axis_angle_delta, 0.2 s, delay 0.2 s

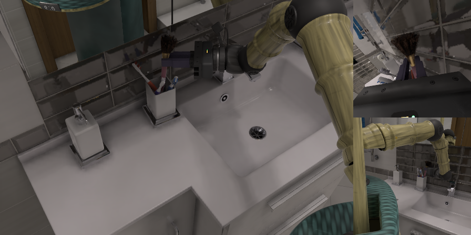R 489 -496 186, 99 13 -6, 13 -98 -13, 17. Camera 322 231 833, 12 -63 -76, -98 -19 0

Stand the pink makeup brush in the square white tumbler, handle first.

position: 0.3 0.5 -4.0; rotation: -0.38 0.76 -0.54 0.1; gripper: 0.0
